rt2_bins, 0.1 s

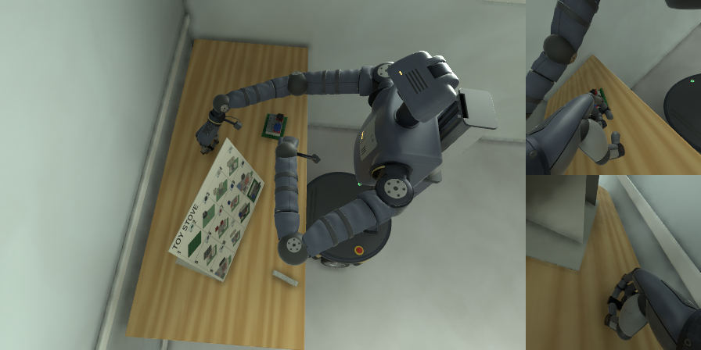R 704 -17 21, 0 0 -100, 55 84 0, 3, tips 17 33 107, 18 59 108, 7 44 67, -10 40 60, -21 40 54. L 371 8 103, 0 0 -100, 9 100 0, 13, tips 18 -26 106, 18 -66 107, 7 -43 74, -10 -41 66, -22 -39 60. Base. Camera 429 631 1186, 3 -43 -90, -99 -14 4

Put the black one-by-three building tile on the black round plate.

0 120 122 137 128 128 116 255 128 128 128 128 128 128 128 128 127 128 128 128 128 128 127 128 128 128 128 128 128 219 128 128 128 128 128 128 128 128 128 128 128 128 128 128 128 128 128 128
